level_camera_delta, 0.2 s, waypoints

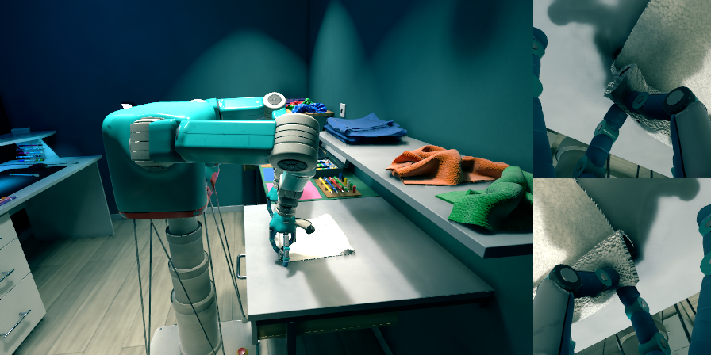R 22 507 757, -18 98 0, -96 -17 -22, 2, tips 0 -12 121, 75 0 122, 0 3 124, -80 0 121. L 17 508 977, -17 99 0, 98 16 -15, 1, tips 0 12 121, 75 0 122, 0 -3 123, -79 0 121. Base. Camera 1298, -1 33 94, 100 3 0

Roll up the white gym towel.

R512499499499500513498t500525482i500500499m500464461r496500497 L512499502500500513499t500477483i500500500m500535463r500500500 B500500500
